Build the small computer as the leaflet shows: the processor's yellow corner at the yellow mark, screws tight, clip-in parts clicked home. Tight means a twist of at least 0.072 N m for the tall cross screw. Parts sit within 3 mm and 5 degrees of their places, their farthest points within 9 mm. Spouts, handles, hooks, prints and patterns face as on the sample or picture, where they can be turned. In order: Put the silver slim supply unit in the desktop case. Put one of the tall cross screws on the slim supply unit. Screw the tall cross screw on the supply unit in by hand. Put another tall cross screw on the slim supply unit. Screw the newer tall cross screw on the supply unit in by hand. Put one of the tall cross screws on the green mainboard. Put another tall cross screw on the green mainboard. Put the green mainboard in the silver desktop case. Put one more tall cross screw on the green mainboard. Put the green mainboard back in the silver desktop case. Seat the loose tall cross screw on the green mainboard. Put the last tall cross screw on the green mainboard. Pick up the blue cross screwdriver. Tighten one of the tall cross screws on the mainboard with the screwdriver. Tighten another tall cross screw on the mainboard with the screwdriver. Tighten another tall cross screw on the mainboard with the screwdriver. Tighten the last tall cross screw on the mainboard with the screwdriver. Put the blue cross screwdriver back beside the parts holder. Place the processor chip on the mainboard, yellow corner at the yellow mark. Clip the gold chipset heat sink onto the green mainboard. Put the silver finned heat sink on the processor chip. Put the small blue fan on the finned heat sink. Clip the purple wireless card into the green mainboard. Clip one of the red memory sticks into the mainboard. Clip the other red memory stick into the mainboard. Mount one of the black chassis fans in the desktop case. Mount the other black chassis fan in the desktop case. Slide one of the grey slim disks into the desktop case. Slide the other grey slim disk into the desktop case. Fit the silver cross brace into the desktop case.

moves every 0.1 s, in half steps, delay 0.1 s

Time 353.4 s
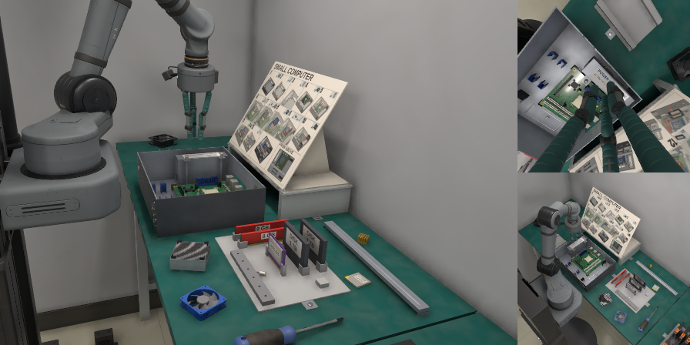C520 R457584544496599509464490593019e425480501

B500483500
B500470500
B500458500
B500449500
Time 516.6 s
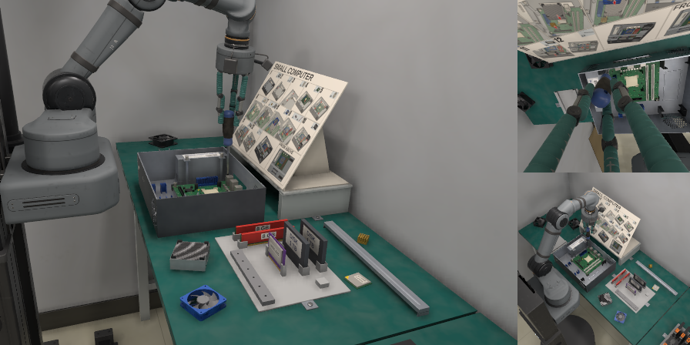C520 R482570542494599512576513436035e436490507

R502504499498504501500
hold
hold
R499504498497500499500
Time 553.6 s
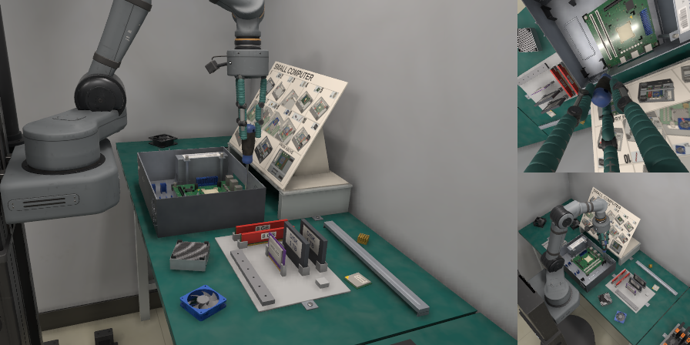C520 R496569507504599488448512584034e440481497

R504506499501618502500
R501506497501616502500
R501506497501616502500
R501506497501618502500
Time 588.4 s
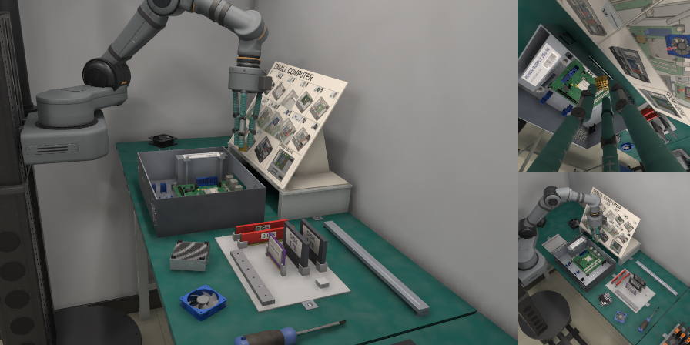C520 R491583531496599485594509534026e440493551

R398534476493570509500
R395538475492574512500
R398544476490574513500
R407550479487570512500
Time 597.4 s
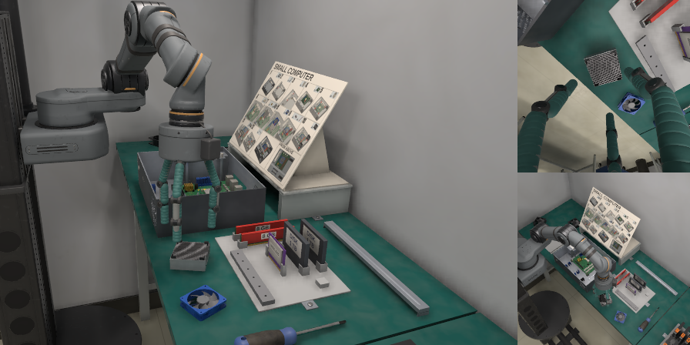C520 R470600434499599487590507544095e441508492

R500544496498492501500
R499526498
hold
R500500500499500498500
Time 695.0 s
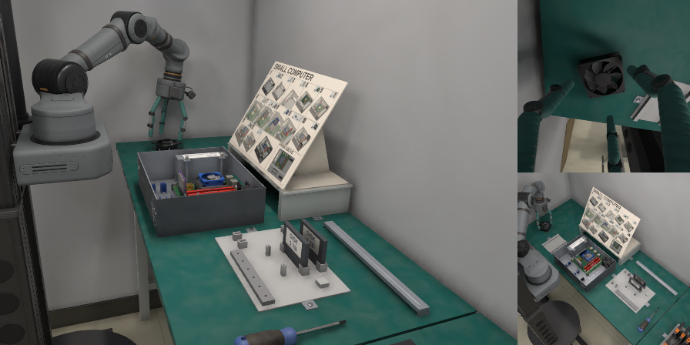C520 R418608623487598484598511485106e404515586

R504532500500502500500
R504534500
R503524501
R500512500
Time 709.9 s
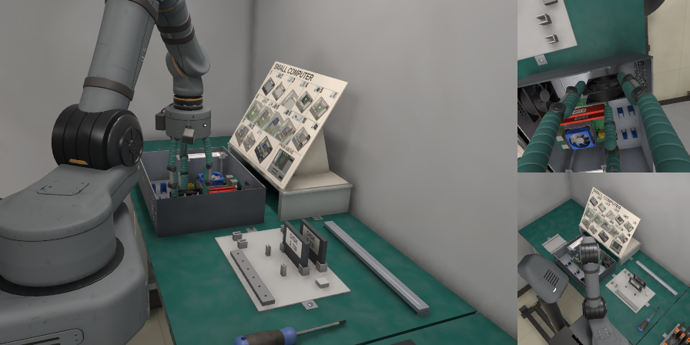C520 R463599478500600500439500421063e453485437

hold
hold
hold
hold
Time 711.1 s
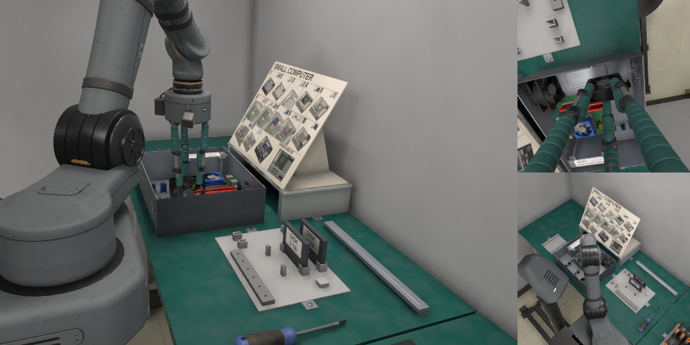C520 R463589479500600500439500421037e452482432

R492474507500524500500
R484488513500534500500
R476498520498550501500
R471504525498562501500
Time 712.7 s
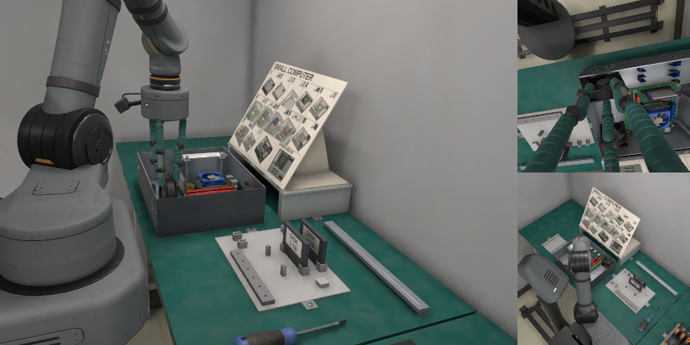C520 R451588473498600499419498559037e440481428

hold
hold
R498514501501500497500
R497526499502500495500
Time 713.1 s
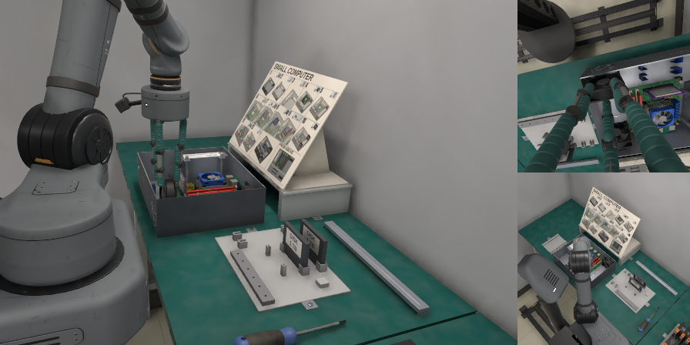C520 R451588473497600499421499561037e440481428

R497532499
R500530500
R503526501
R502524499
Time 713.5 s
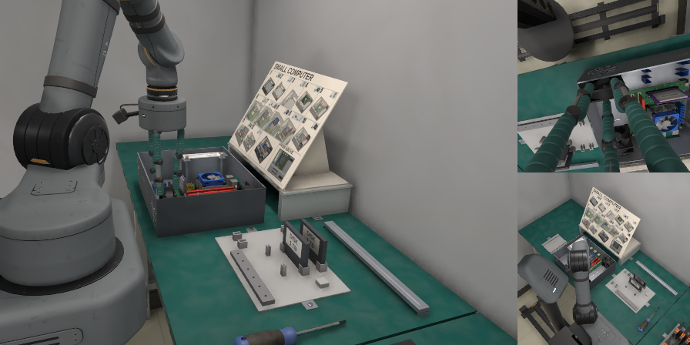C520 R450594473500600500421500561037e439482431

R500518500
R500512500
hold
hold
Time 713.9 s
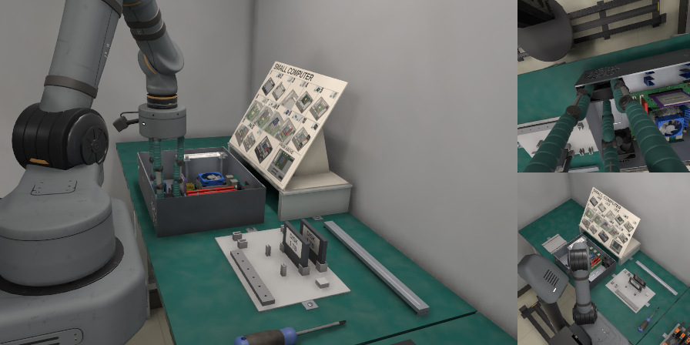C520 R450598473500600500421500561037e440483433

hold
R501500502
R501494502
R500490500
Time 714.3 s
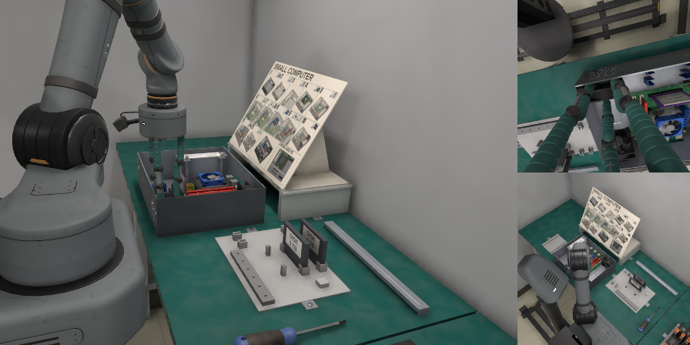C520 R450598473500600500421500561037e440483432

R500486500
hold
R500496500
hold
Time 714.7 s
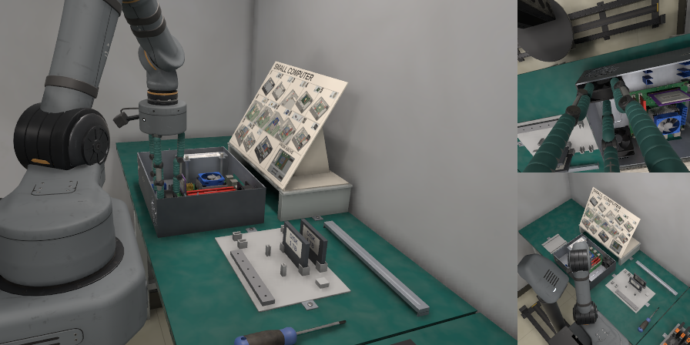C520 R450596473500600500421500561037e440483431

hold
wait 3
R500502500497500499500
R500506500
R500510500
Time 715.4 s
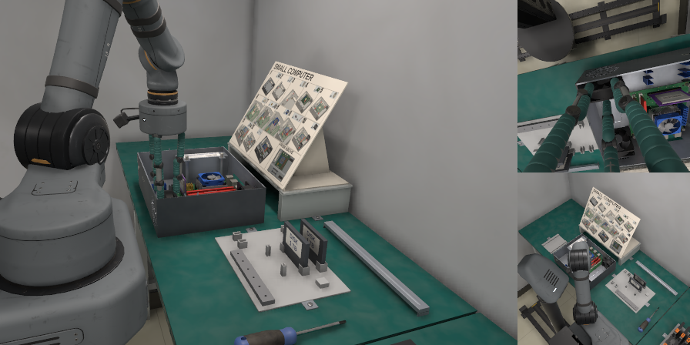C520 R450596473500600499421501561037e440483432

R502510499
R502508499
hold
hold
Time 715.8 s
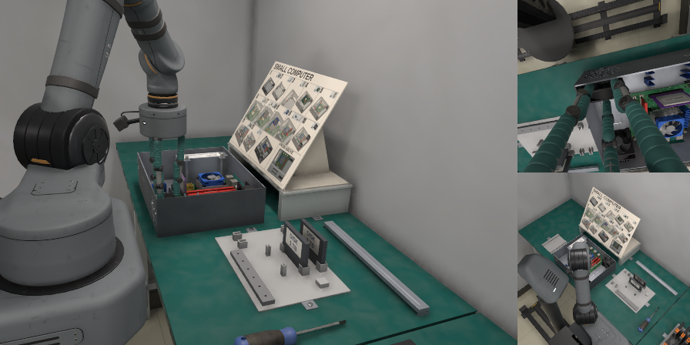C520 R450598473500600499421500561037e440483433

R502504499500500500510
R502504499500500500506
R503502501
hold
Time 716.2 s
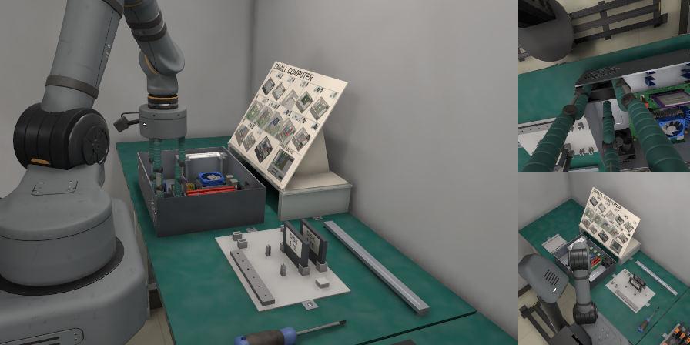C520 R451598473500600499421500561043e440484433

hold
hold
R500490500
R501480502500500500490
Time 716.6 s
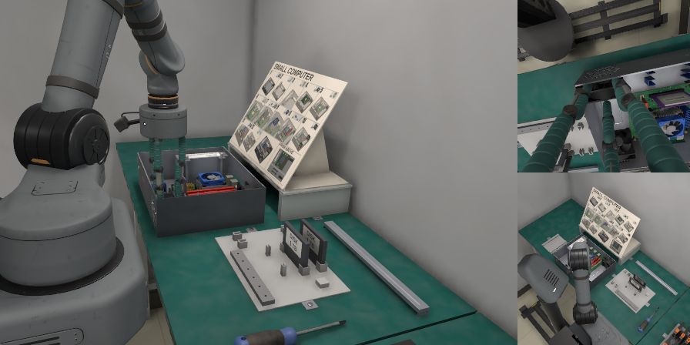C520 R451598473500600499421500561043e440484433

R505484502500500500464
R510496504
R509502505
hold
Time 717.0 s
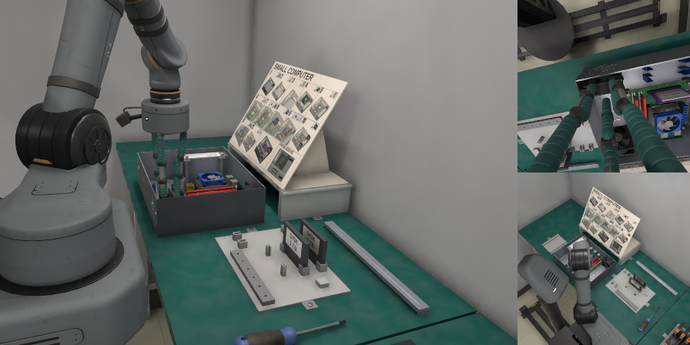C520 R452596474500600499421500561025e440483432

hold
hold
hold
hold
R500504500
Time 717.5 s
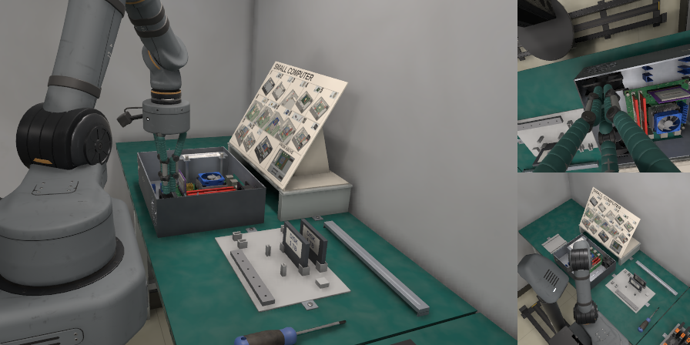C520 R452596474500600499421500561004e441483432

R500508500
R500512500
R500512500
R500512500
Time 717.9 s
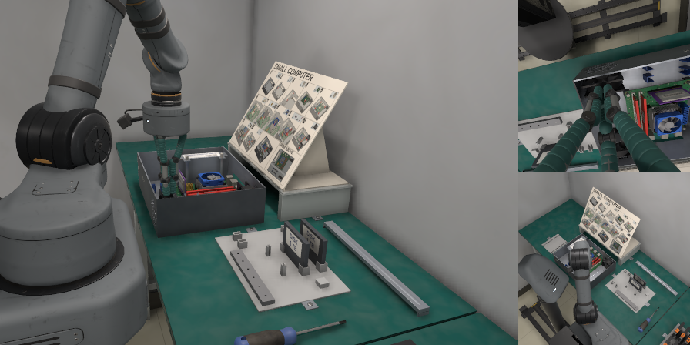C520 R452597474500600499421500561004e441484433

R500514500
R502518499
R502522499
R500528500
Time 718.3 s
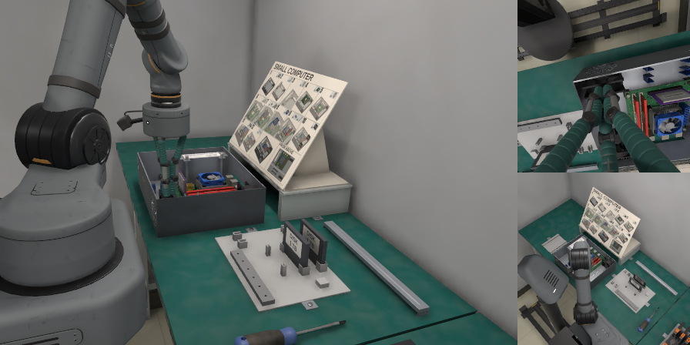C520 R452597474500600500421500561003e441484434

R500530500
hold
R501504504
R501504502
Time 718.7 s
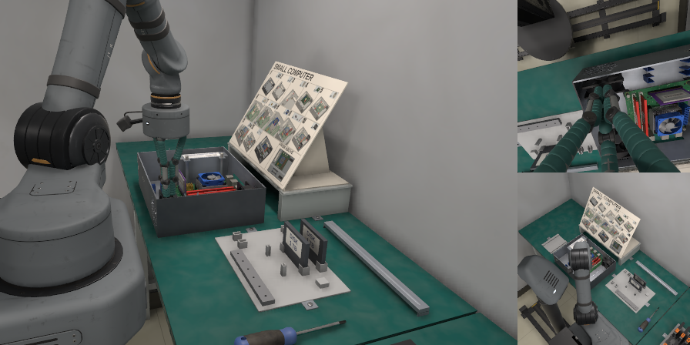C520 R452598474500600500421500561003e441484434

hold
hold
hold
hold
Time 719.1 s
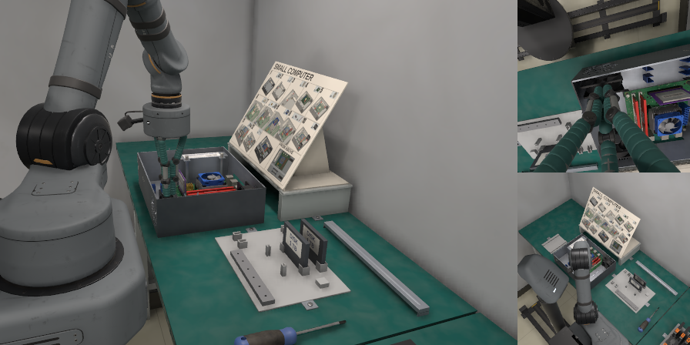C520 R452598474500600499421500561003e441484434

R499490496498500501508
R500476496498500501524
R509462496
R519456493
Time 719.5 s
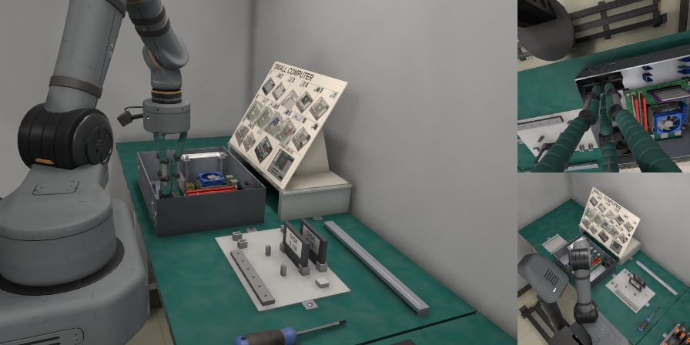C520 R452594474500600499421501561014e441483432

R535462484
R555474476
R579488466500500500500
R599500456
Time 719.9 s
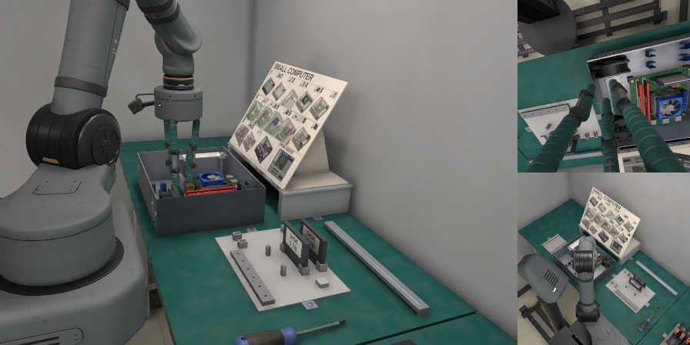C520 R461587470500600499421500561030e444480426

R612510451
R617516449
R618518446
R620518445
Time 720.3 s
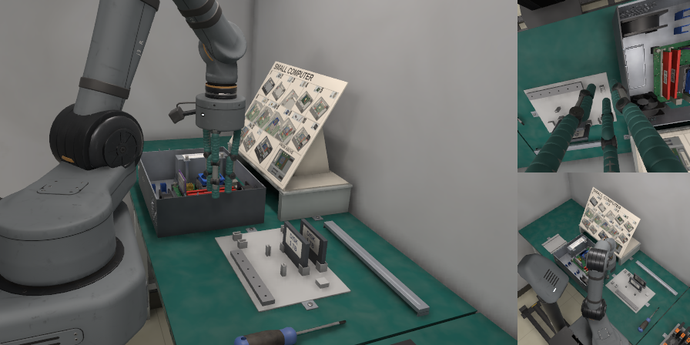C520 R485589459499600499421500561030e457480423

R620516445
R619516448501498497500
R610516451
R594514456
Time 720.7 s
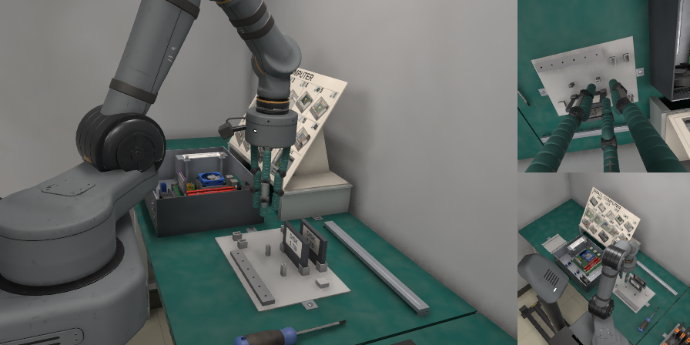C520 R510593448499600499420500560030e474482420

R571510467
R547506479
R524504490
hold
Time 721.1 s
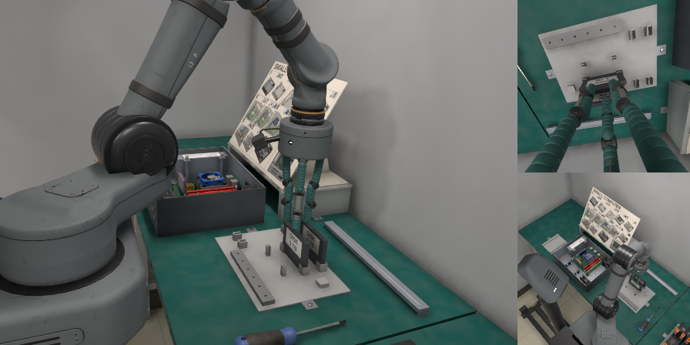C520 R524595442499600500420500560030e486484418

hold
hold
R492510497
R489520494500502500500
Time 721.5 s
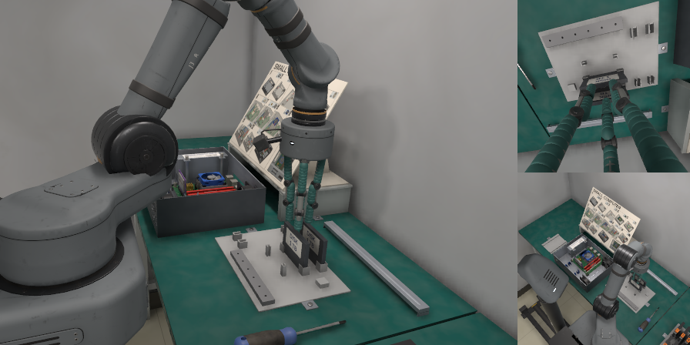C520 R525595442500600499420500560030e487484418

R490526496
R495526498501502497500
R499522498
R500514500500500500500
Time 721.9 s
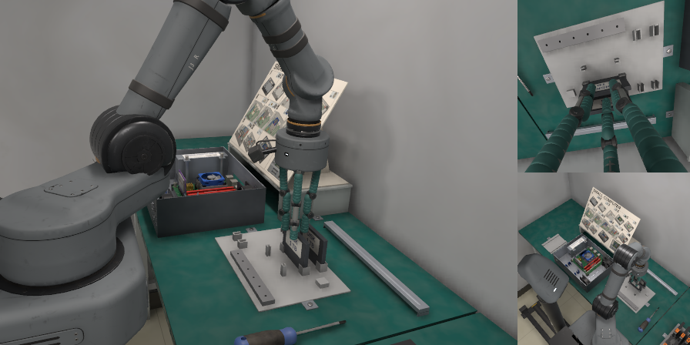C520 R523601441501600500421500561030e487485419

R500508500
hold
hold
R500498500500500500479
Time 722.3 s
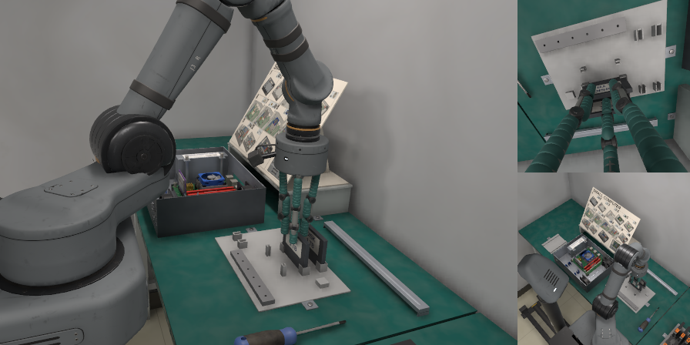C520 R523602441500600500421500561030e489486419

hold
hold
hold
hold
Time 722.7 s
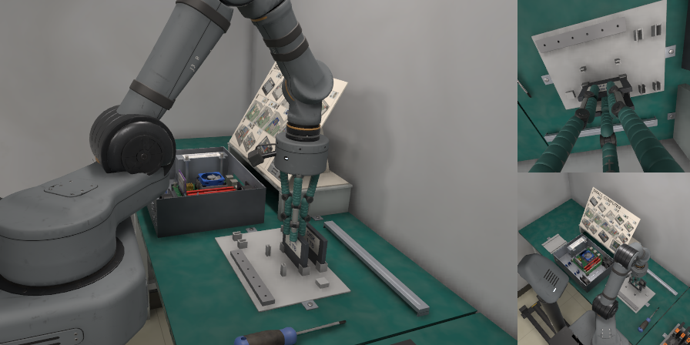C520 R523602441500600500421500561018e488486419

hold
hold
hold
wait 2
R500482500
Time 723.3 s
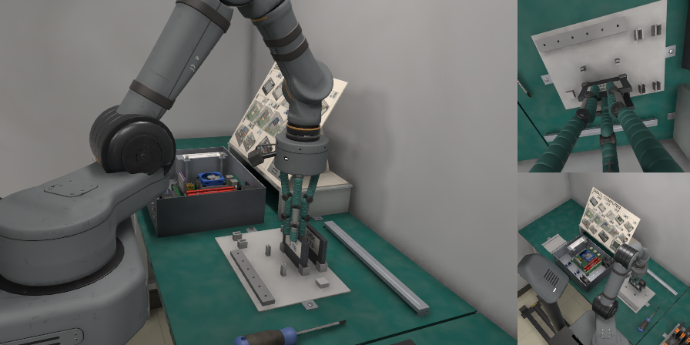C520 R523602441500600500421500561017e488486419

R500462500
R498446501
R495440504
R489438511e461484490
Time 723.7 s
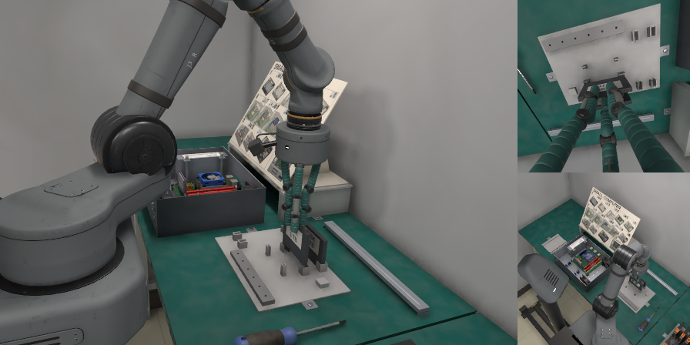C520 R523595441500600500421500561017e485483417

R480442515
R467446524
R457452532
R446460543
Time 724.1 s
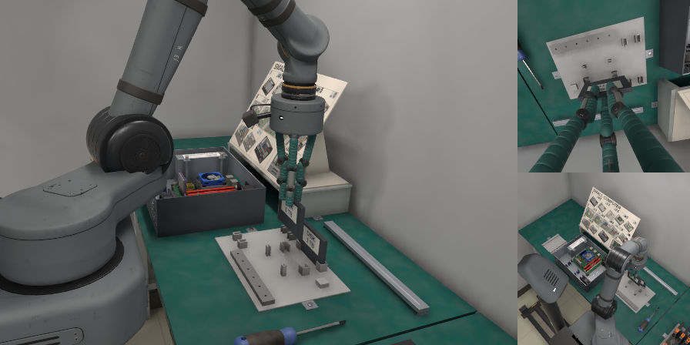C520 R518582444500600500421501561017e476480415

R436468550
R425476556501500502500
R418482563
R409490569
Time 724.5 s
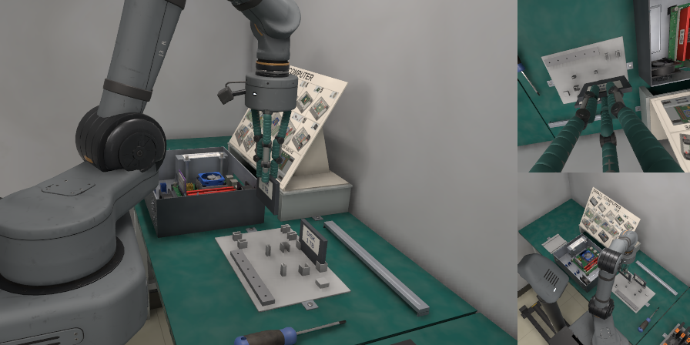C520 R505575454500600500421501561017e467478417

R401496574
R396500579501498502500
R393504582
R395506581501500502500
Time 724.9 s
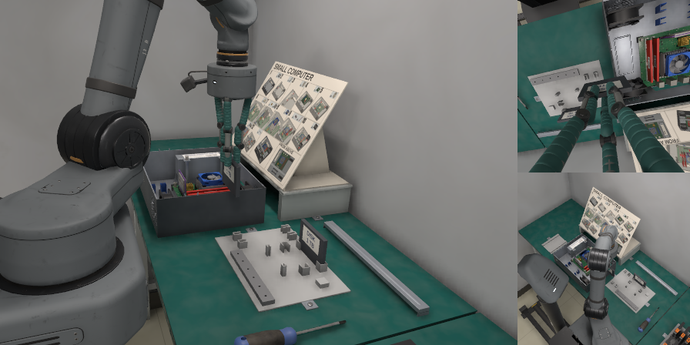C520 R484574470500600499421501561017e457479423

R393504582501500502500
R392506580
R396508579
R406512572e454530551
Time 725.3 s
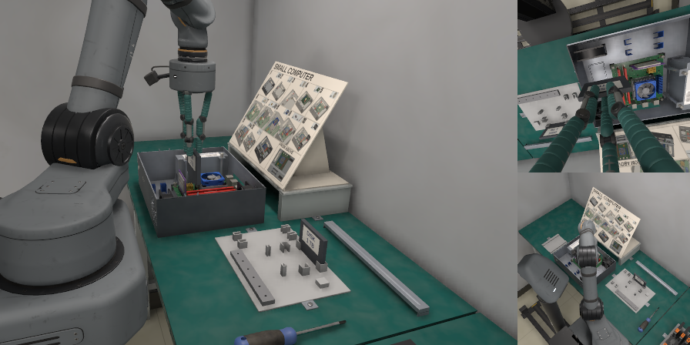C520 R461575487500600498421501561017e448483434

R416518564501500504500e457532549
R427528555
R440536548
R453544538
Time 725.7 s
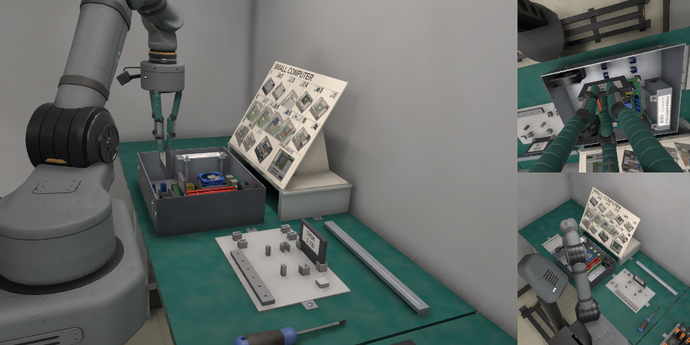C520 R443579500498600498421500561017e439490446

R466548529
R481548518
R493542509
R499526503
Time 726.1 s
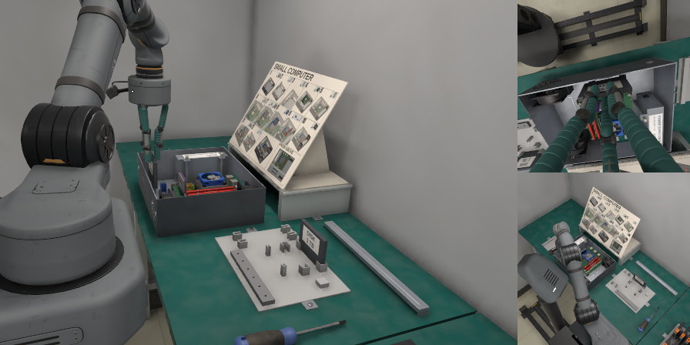C520 R434589507498600499421500561017e435496453

hold
hold
hold
hold
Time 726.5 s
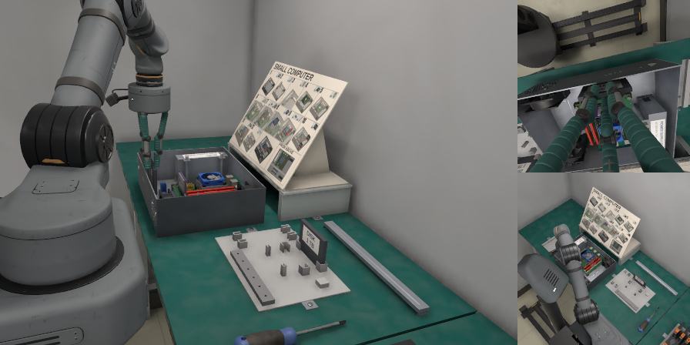C520 R434593507498600499421499561017e434497453

hold
R503500503
R507504508
R507516506500502500500
R503526501
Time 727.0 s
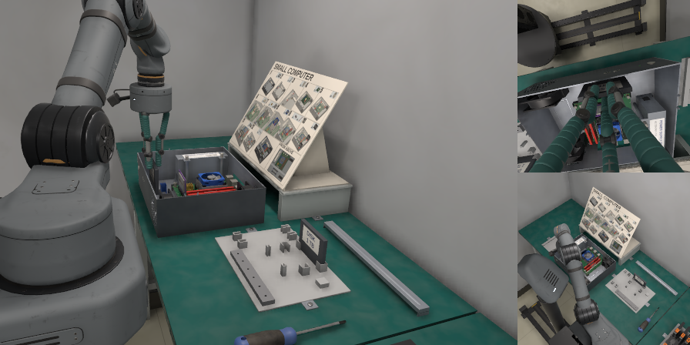C520 R435593508498600499421499561017e435498454

R500530500
R499530498
R502526499
R500516500
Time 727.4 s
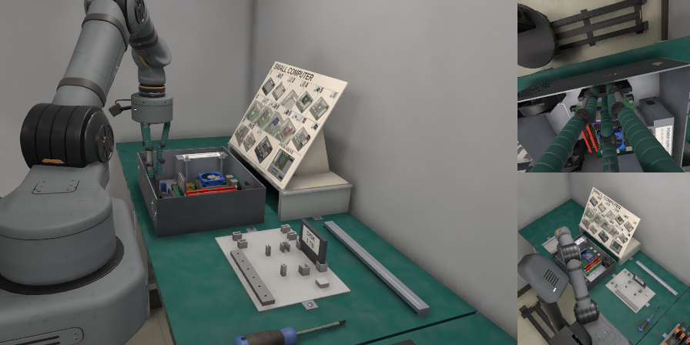C520 R435600508498600499421499562017e435500456

R500506500
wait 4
R500500500
R500502500
hold
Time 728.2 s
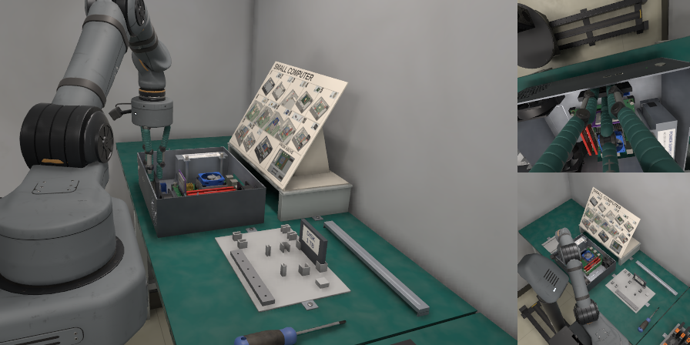C520 R435601508498600499421499562017e435501457

hold
R500504500
R500508500500500500500
R500510500
R500514500
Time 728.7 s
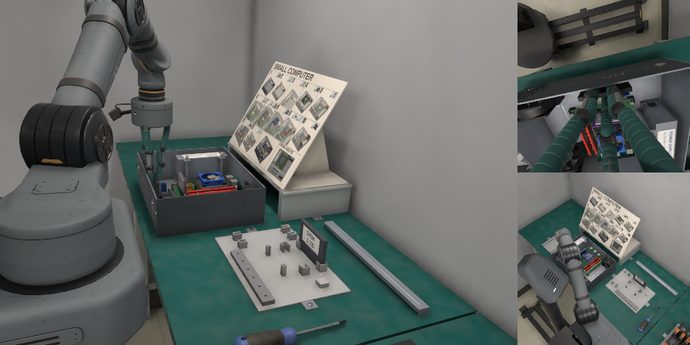C520 R435602508498600500421499562017e435501457

R502518499
R503522501
R503526501
R503530501
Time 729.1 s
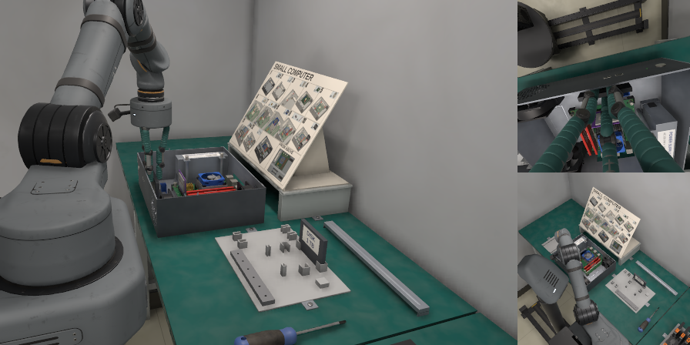C520 R435602508499600500421499562017e435501457

R503534501
R503538501
R500504506500500500500
R501504504498500501500
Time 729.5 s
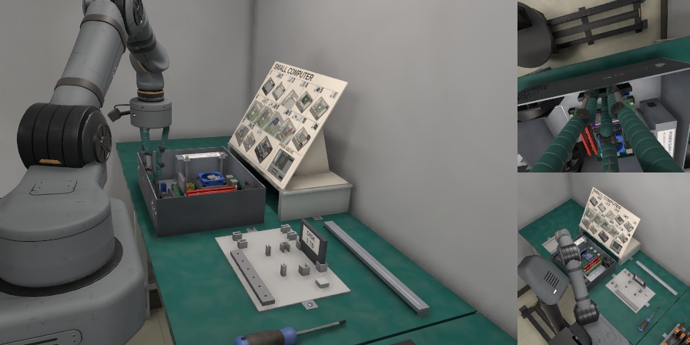C520 R435602508499600501421499562017e435502457

hold
hold
hold
hold
